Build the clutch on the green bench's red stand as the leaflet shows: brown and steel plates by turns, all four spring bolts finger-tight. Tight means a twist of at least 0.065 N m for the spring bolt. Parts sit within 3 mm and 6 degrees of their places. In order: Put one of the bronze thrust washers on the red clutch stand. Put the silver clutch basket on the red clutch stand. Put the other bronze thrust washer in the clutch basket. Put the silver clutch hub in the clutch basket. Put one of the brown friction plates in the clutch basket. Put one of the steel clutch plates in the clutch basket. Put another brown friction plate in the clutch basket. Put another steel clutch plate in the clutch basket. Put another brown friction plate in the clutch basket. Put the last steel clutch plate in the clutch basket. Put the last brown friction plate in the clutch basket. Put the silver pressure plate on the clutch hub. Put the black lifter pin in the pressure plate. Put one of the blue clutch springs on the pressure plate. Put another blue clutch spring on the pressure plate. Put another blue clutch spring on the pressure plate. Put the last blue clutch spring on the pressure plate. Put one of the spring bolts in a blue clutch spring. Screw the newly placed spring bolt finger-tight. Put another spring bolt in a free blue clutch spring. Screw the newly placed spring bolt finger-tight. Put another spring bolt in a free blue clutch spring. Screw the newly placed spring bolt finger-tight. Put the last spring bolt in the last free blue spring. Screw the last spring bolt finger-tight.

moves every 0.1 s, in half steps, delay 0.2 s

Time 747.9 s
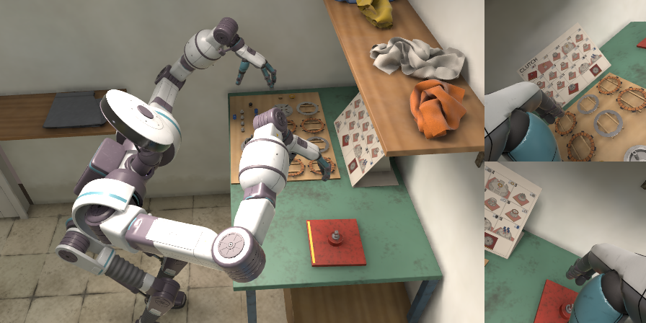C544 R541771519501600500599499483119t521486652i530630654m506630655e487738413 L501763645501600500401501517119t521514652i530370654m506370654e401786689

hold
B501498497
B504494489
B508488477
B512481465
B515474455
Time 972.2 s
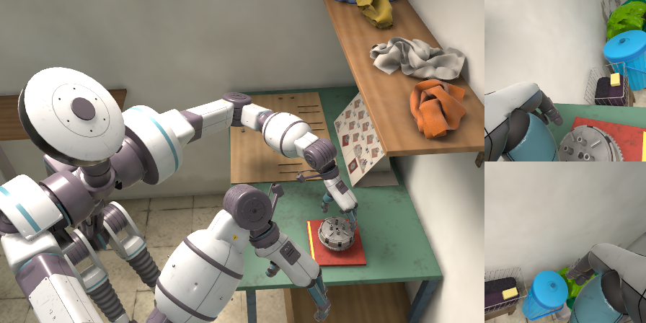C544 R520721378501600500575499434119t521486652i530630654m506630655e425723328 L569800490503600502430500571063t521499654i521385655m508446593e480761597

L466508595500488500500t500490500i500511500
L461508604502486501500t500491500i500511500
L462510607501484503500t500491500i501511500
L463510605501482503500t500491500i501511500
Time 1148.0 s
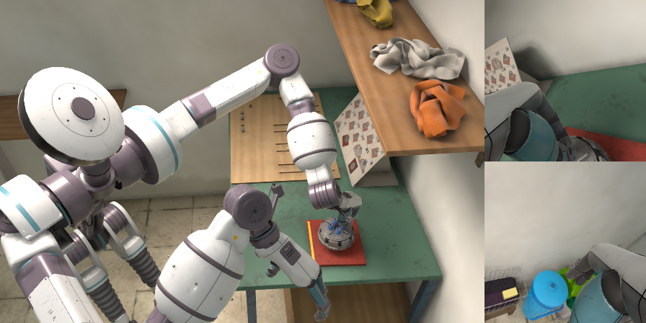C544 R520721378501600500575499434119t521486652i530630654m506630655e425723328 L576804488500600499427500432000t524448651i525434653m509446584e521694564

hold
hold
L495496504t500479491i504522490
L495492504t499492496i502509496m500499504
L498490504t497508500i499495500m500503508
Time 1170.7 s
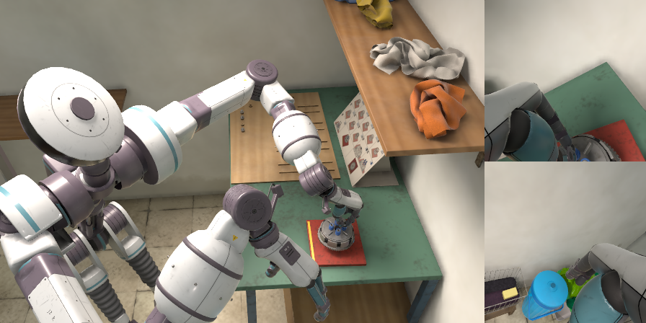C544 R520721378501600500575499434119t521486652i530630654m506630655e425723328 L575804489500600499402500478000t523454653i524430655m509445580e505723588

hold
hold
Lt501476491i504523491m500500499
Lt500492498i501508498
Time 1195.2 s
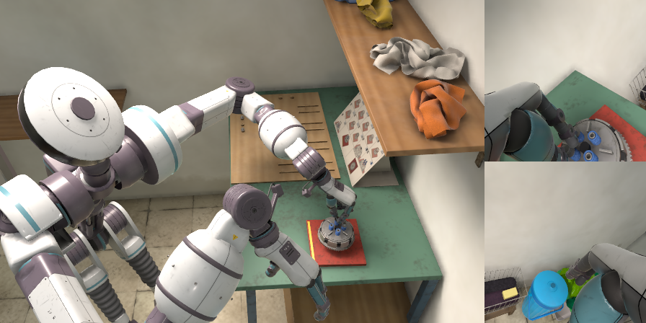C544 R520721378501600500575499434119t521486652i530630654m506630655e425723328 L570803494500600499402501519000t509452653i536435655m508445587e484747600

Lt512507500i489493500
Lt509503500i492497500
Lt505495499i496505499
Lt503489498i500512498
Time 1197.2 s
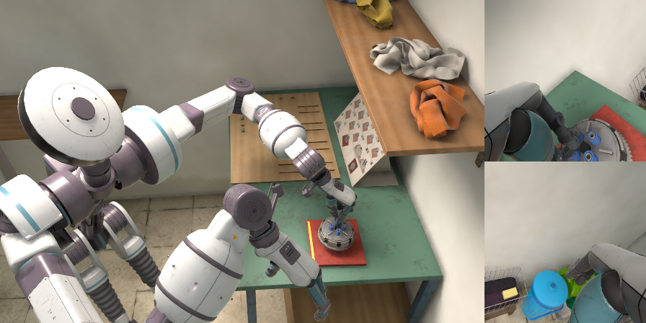C544 R520721378501600500575499434119t521486652i530630654m506630655e425723328 L570803494501600499402501519000t508452653i535438655m508445587e484747600

Lt511504500i490494500
Lt507498499i494501499
Lt504490498i499510498
Lt502487497i501514497
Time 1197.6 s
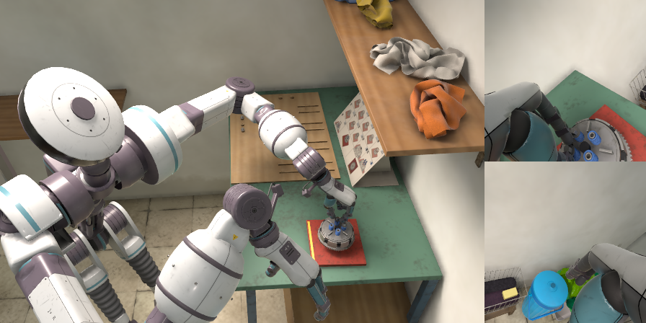C544 R520721378501600500575499434119t521486652i530630654m506630655e425723328 L570803494500600499402501519004t519460653i526426655m508445587e484747600

Lt499488497i502513497
L500502500
Lt498488497i503512496
Li504512496
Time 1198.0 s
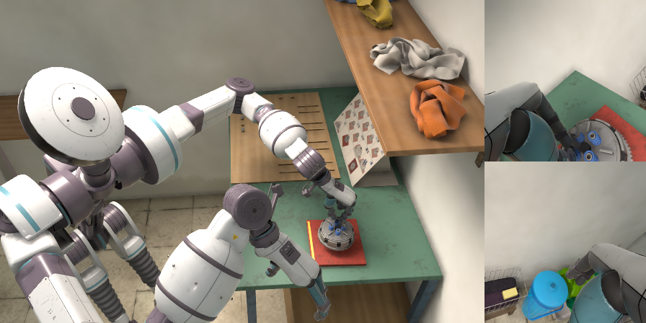C544 R520721378501600500575499434119t521486652i530630654m506630655e425723328 L570803494501600499402501519000t522456653i524430655m508445587e484747600

Lt499487497
Lt499486497i503512496
Lt499486498i502512497
Lt500485498i502513497
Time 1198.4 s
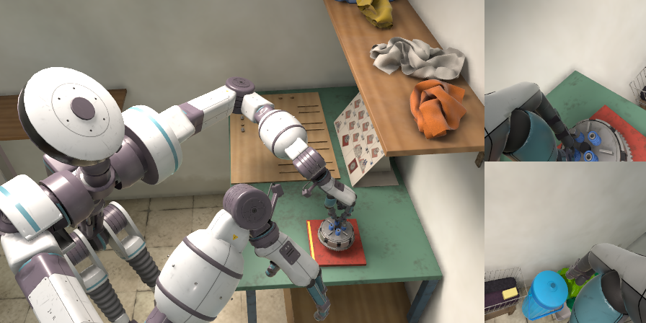C544 R520721378501600500575499434119t521486652i530630654m506630655e425723328 L570803494501600499402501519000t519455653i528432655m508445587e484747600

hold
Lt496497499i503502499
Lt495499499i505499499
Lt495501500i505498500
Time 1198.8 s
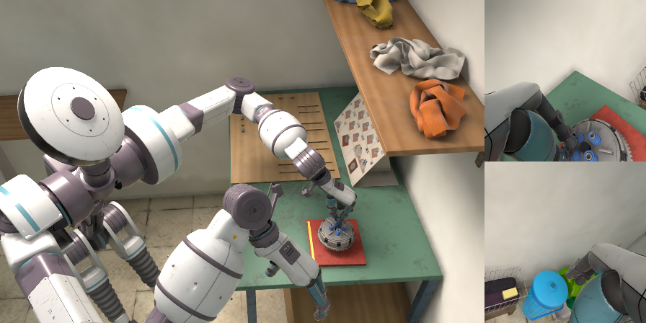C544 R520721378501600500575499434119t521486652i530630654m506630655e425723328 L570803494501600499402501519000t513452654i532435656m508445587e484747600

Lt499504500i501495500
Lt505507500i495493501
Lt511508499i490492500
Lt512506499i489493500
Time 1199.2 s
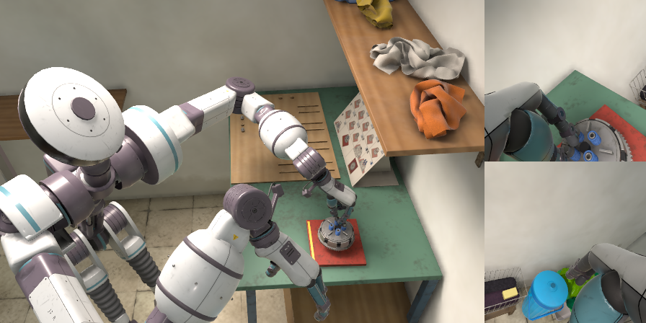C544 R520721378501600500575499434119t521486652i530630654m506630655e425723328 L570803494500600499402501519000t508453654i537433655m508445587e484747600

Lt509501500i493499500
Lt505494499i498507499
Lt503488498i501513498
Lt499487497i502514496
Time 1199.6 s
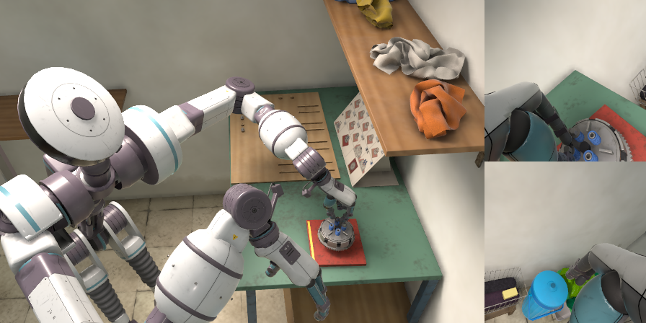C544 R520721378501600500575499434119t521486652i530630654m506630655e425723328 L570803494501600499402501519004t521460653i525426655m508445587e484747600

hold
Lt498488497
Lt499488497i503511496
Lt499487497
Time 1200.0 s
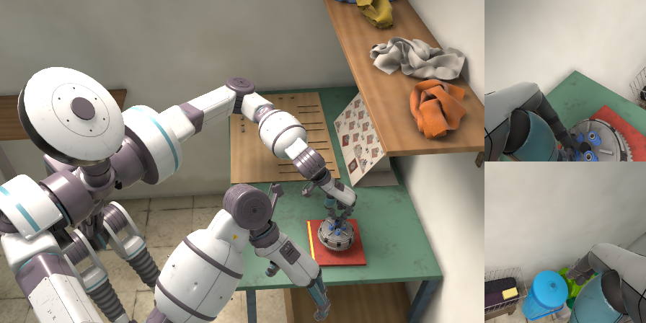C544 R520721378501600500575499434119t521486652i530630654m506630655e425723328 L570803494501600499402501519000t521456653i525431655m508445587e484747600

Lt499486497i504512497
Li503512497
Lt501486498i503513497
hold
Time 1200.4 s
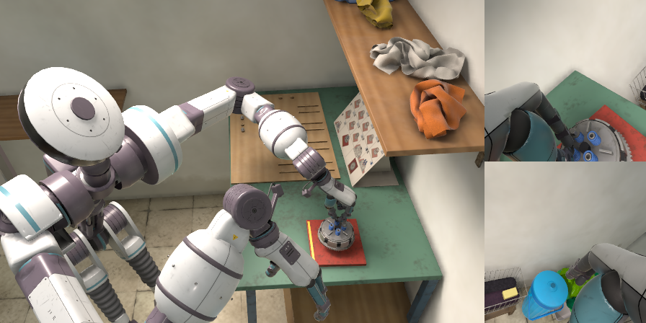C544 R520721378501600500575499434119t521486652i530630654m506630655e425723328 L570803494501600499402501519000t517455653i528432655m508445587e484747600

Lt496496500i502503500
Lt495498499i503500499
Lt494500499i505498500
Lt497502500i503496500
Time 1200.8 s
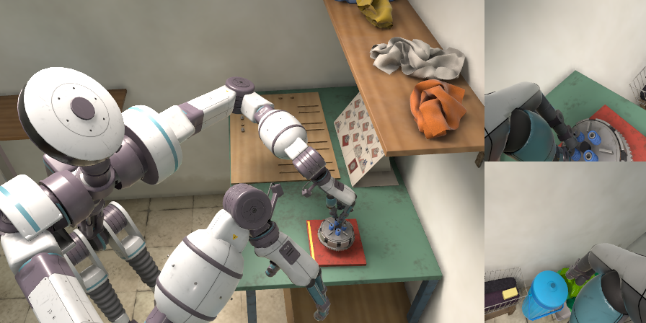C544 R520721378501600500575499434119t521486652i530630654m506630655e425723328 L570803494501600499402501519000t513452654i533435656m508445587e484747600

Lt502506500i498493500
Lt509508500i492493500
Lt512507499i489493500
Lt510503499i491496500
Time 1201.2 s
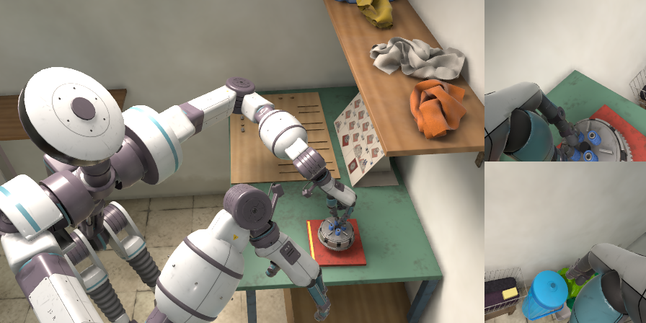C544 R520721378501600500575499434119t521486652i530630654m506630655e425723328 L570803494500600499402501519000t508454654i536432655m508445587e484747600

Lt506496499i495503499
Lt504490498i500511498
Lt503487498i502514498
Lt499488497i502512497
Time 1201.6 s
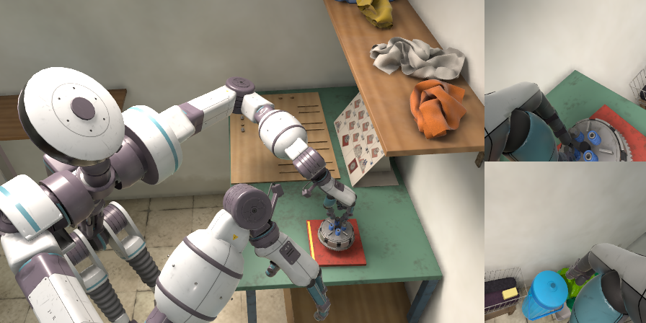C544 R520721378501600500575499434119t521486652i530630654m506630655e425723328 L570803494500600499402501519002t521459653i524427655m509445587e484747600

hold
Lt499488497i503511496
Lt499487497i503512496
Li504512496
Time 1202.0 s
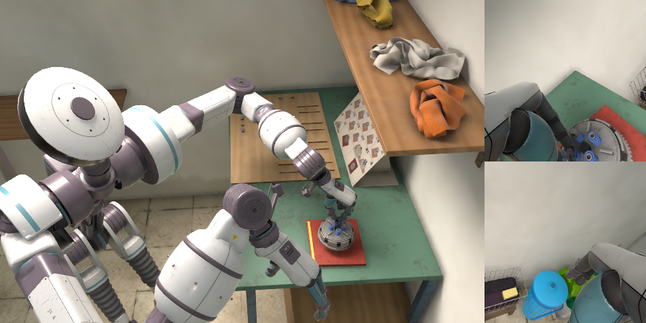C544 R520721378501600500575499434119t521486652i530630654m506630655e425723328 L570803494501600499402501519000t520456653i525431655m509445587e484747600

Lt499486498i503512497
Lt500486498i503512497
Lt501486498i501512497
Li500512496
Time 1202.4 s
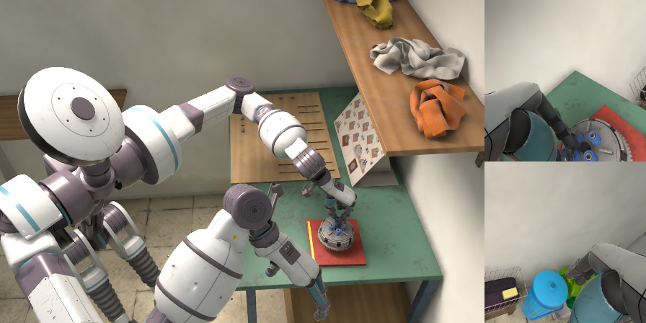C544 R520721378501600500575499434119t521486652i530630654m506630655e425723328 L570803494501600499402501519000t517454653i529432655m509445587e484747600

Lt497498499i503501499
Lt494500499i505499499
Lt495501499i504497500
L500502500t500504500i501495501
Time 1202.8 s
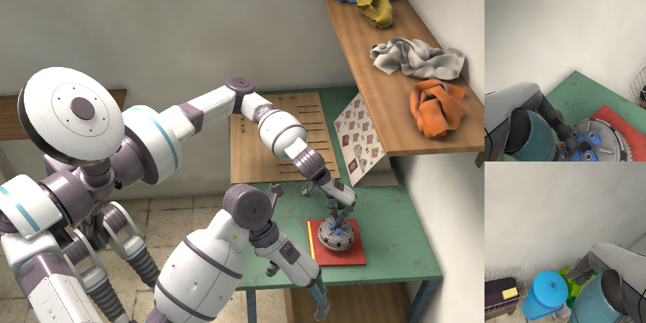C544 R520721378501600500575499434119t521486652i530630654m506630655e425723328 L570803494501600499402501519000t512452654i533435655m509445587e484747600

Lt506507500i494493500
Lt512508500i490493500
Lt512506500i490494500
Lt508500500i494500500
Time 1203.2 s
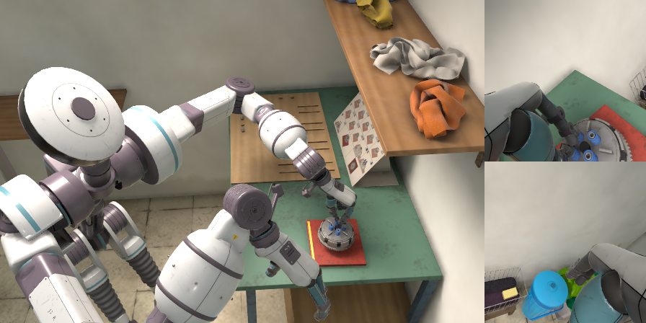C544 R520721378501600500575499434119t521486652i530630654m506630655e425723328 L570803494500600499402501519000t510455653i534431655m509445587e484747600

Lt504492499i498508499
Lt502487497i501513497
Lt499487497i502514497
hold
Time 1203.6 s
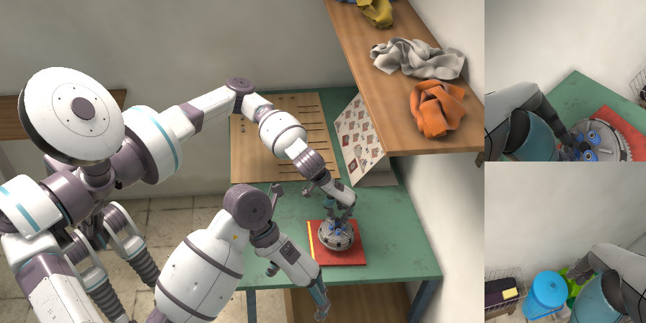C544 R520721378501600500575499434119t521486652i530630654m506630655e425723328 L570803494501600499402501519001t522458653i525428655m509445587e484747600

Lt498488497
Li503512496
Lt499487497
Lt499486497i504512496
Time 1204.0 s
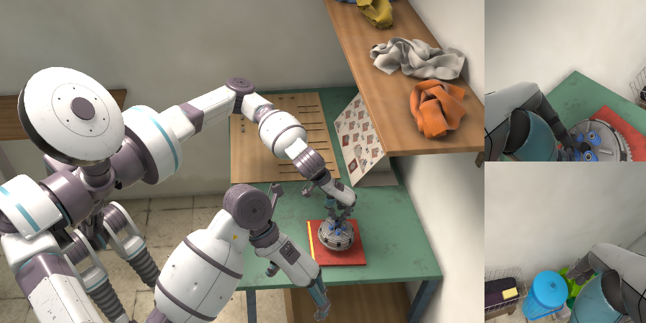C544 R520721378501600500575499434119t521486652i530630654m506630655e425723328 L570803494501600499402501519000t520456653i525431656m509445587e484747600

Li503512496
Lt500485498i502512497
Li500513497
Lt496496500i502502500
